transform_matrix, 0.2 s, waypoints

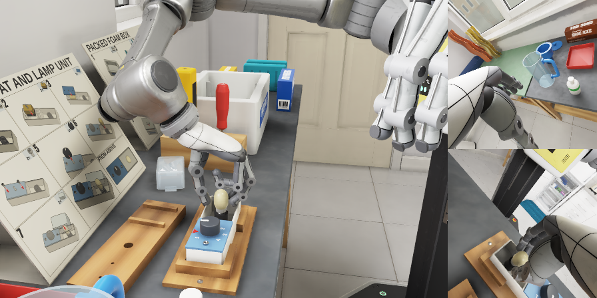R 554 -134 68, 0 1 -100, -89 45 0, 30, tips 15 27 134, 25 74 135, 7 74 135, -11 43 71. L 619 269 340, 0 0 -100, -100 0 0, 104, tips 9 10 133, 25 -112 135, 6 -113 135, -11 -113 131. Base. Camera 947 449 443, -52 -76 -38, -82 57 0
right matrix: -0.451 -0.892 0.005 0.554 -0.892 0.451 0.010 -0.134 -0.011 0.000 -1.000 0.068; gripper: 0.030; thumb: 0.015 0.027 0.134; index: 0.025 0.074 0.135; middle: 0.007 0.074 0.135; ring: -0.011 0.043 0.071
left matrix: 0.001 -1.000 -0.003 0.619 -1.000 -0.001 0.002 0.269 -0.002 0.003 -1.000 0.340; gripper: 0.104; thumb: 0.009 0.010 0.133; index: 0.025 -0.112 0.135; middle: 0.006 -0.113 0.135; ring: -0.011 -0.113 0.131
base: 0.000 0.000 0.000

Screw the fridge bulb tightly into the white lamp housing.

right matrix: 0.065 -0.998 0.003 0.554 -0.998 -0.065 0.000 -0.132 0.000 -0.003 -1.000 0.068; thumb: 0.015 0.028 0.134; middle: 0.007 0.073 0.135
left matrix: 0.001 -1.000 -0.002 0.618 -1.000 -0.001 0.001 0.269 -0.001 0.002 -1.000 0.339
